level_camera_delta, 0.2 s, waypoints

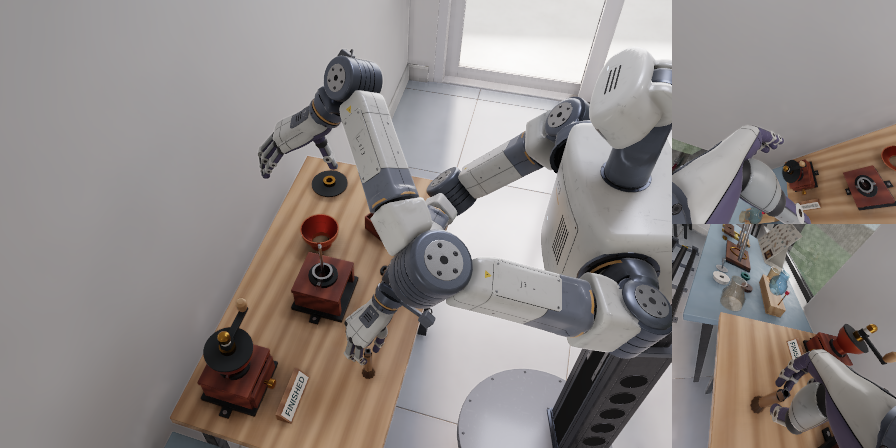R 3 1237 686, 0 100 0, -83 0 -56, 24, tips 15 28 124, 24 66 126, 6 67 125, -10 40 67, -21 39 59. L -110 787 829, 0 100 0, 100 0 -7, 96, tips 15 12 123, 21 -106 124, 4 -106 125, -13 -107 122, -28 -104 102. Base. Camera 1333, -4 76 65, 100 6 0

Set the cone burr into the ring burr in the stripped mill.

R500508500500500500493t500504500i500494500m500496500r500500500l500500500 L500500500 B500500500
